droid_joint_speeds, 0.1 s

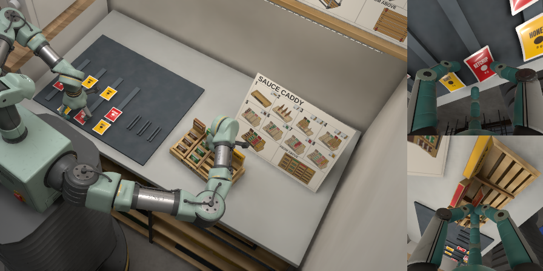R joints 71 64 -68 96 -125 96 6, 528 -385 130, 22 15 -96, -97 10 -20, 0, tips 0 -11 146, 5 3 146, -6 3 146. L joints 91 38 -117 128 -131 87 -18, 365 176 36, 0 7 -100, 7 -100 -7, 62, tips 0 39 147, 33 -19 146, -34 -20 147. Torso joints 344. Base. Camera -289 -754 1575, 48 26 -84, 58 -81 9

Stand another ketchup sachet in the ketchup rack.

[0.03, -0.05, -0.09, 0.03, -0.21, 0.06, 0.10, 1.00, 0.000, 0.000, 0.000, 0.000, 0.000, 0.000, 0.000, 0.000, 0.000, -0.01, -0.02, 0.01, -0.03, 0.01, 0.00, 0.00, 0.62, 0.000, -0.023, 0.000, -0.020, 0.010, 0.000, 0.026, 0.015, 0.000, 0.000, 0.000, 0.000, 0.00]
